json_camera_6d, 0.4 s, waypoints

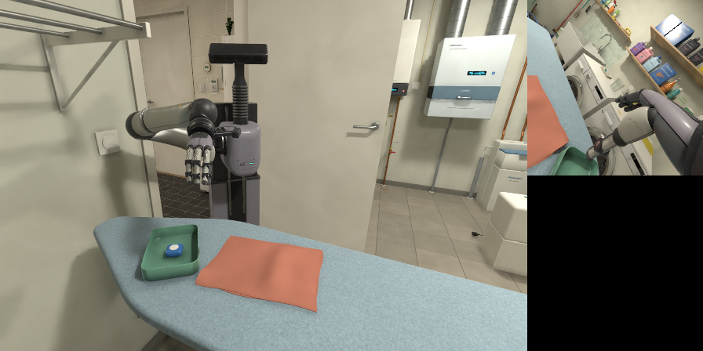R -125 11 541, 3 100 -4, 10 -4 -99, 81, tips 13 -10 103, 18 89 104, 3 89 105, -11 90 102. Camera 1279, 1 -94 -33
{"arm": {"position": [-0.125, 0.011, 0.541], "rotation": [0.994, -0.024, 0.105, 0.104, -0.040, -0.994], "gripper": 0.081, "thumb": [0.013, -0.010, 0.103], "index": [0.018, 0.089, 0.104], "middle": [0.003, 0.089, 0.105], "ring": [-0.011, 0.090, 0.102]}}

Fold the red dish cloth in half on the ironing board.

{"done": true}
